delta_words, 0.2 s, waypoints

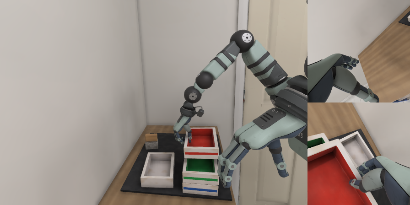R 115 397 799, 35 94 0, -94 35 3, 9, tips 13 29 105, 17 52 106, 4 50 105, -11 46 102. L 154 217 304, 0 100 0, 100 0 -3, 81, tips 13 10 103, 18 -89 104, 3 -89 105, -11 -90 102. Base. Camera 547, -2 26 96, 100 7 0

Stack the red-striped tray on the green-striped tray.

R left 11 down 3 near 36 tipaway 0 close 9t500521492i500487496m499495498r500497499 L right 0 tipaway 0 B500500500
